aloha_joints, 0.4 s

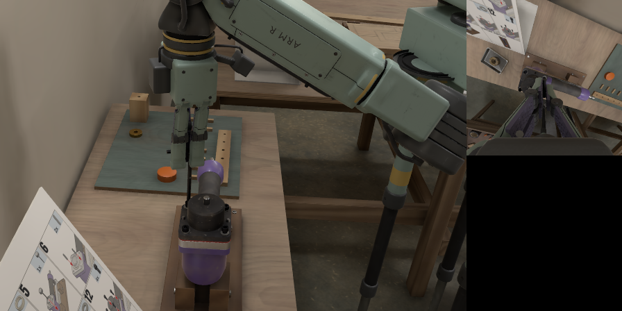R joints -59 111 66 82 70 115 149, 710 126 262, 0 0 -100, -2 -100 0, 4. Torso joints 581. Camera 898 758 666, -32 -79 -52, -94 34 6
[-1.038, 1.942, 1.147, 1.440, 1.225, 2.012, 2.598, 0.03, 0.581]

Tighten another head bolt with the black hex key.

[-1.042, 1.968, 1.161, 1.428, 1.201, 2.002, 2.726, 0.00, 0.580]
